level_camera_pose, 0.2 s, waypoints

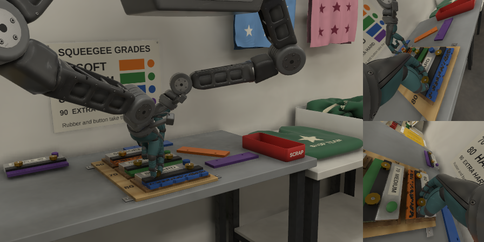R -110 333 1215, 0 100 0, -100 0 -9, 30, tips 15 24 124, 24 69 126, 7 69 125, -10 40 65. L -80 335 964, 1 100 -1, -14 -1 -99, 16, tips 14 -31 124, 24 -64 125, 6 -61 125, -10 -42 57. Base. Camera 1236, -1 21 98, 100 3 0
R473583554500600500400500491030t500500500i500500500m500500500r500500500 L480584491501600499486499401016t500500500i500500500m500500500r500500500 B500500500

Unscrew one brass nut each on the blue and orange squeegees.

R473583554500600500409500541020t500505500i499494500m500495500 L480584491500600500537500407001t503490497i499504499m500503498
